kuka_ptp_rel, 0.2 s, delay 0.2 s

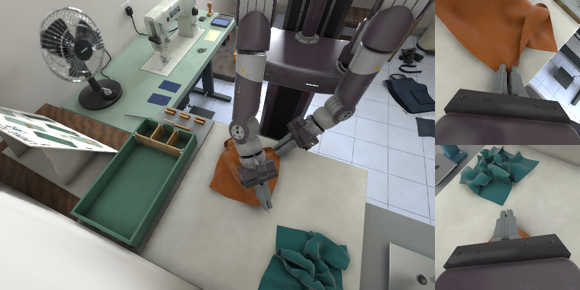R joints -16 41 26 81 -63 -24 -140, 596 44 57, 52 52 -68, 71 -71 0, 2. L joints -9 2 68 102 -50 -37 -172, 384 34 20, 41 -53 -74, -80 -61 0, 11. Torso joints 688. Base. Camera 814 15 657, -49 -25 -84, -39 92 -4

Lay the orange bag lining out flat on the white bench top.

R: PTP_REL {A1 0.00, A2 -0.04, A3 0.04, A4 0.02, A5 0.04, A6 -0.01, A7 -0.05}
R: GRIP(3.8)
L: PTP_REL {A1 -0.02, A2 -0.11, A3 -0.14, A4 0.08, A5 -0.10, A6 0.25, A7 0.04}
L: GRIP(2.2)
